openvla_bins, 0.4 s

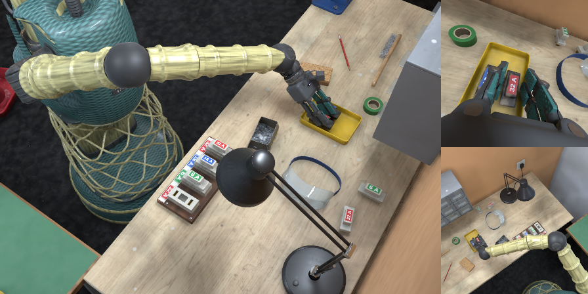R 325 -101 1484, 63 71 32, -56 70 -44, 36. Camera 2148, -3 -53 -85

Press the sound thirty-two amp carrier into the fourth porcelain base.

128 126 125 128 128 128 83
